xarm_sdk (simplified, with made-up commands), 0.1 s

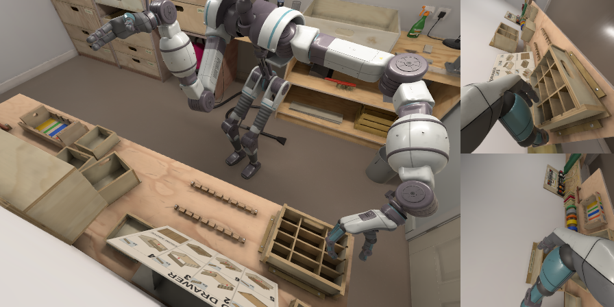R 731 -37 538, 72 69 8, 67 -67 -32, 119, tips 21 -14 152, 30 130 154, 6 130 155. L 568 891 131, 44 33 -83, -59 81 1, 72, tips 21 -11 153, 30 -104 155, 6 -103 155. Base. Camera 982 757 849, -46 -44 -77, -71 70 3
right.set_servo_cartesian([731.1, -37.2, 538.5, -76.4, -71.0, -59.1])
right.set_gripper_position(850)
right.move_thumb(21.3, -13.6, 151.9)
right.move_index(29.9, 129.6, 153.6)
right.move_middle(5.8, 130.3, 154.5)
left.set_servo_cartesian([568.1, 891.0, 130.7, 179.6, 33.5, -143.9])
left.set_gripper_position(512)
left.move_thumb(21.1, -11.2, 153.0)
left.move_index(30.0, -103.7, 154.6)
left.move_middle(5.6, -102.7, 154.5)
base.move(0.0, 0.0, 0.0)

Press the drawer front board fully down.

right.set_servo_cartesian([731.4, -37.0, 538.1, -76.6, -71.0, -59.0])
right.move_thumb(21.3, -13.5, 151.9)
left.set_servo_cartesian([567.0, 877.2, 130.6, 179.2, 32.4, -135.1])
left.set_gripper_position(519)
left.move_thumb(21.1, -12.2, 153.0)
left.move_index(30.0, -105.3, 154.3)
left.move_middle(5.4, -104.5, 154.2)
base.move(0.1, 0.1, 0.0)
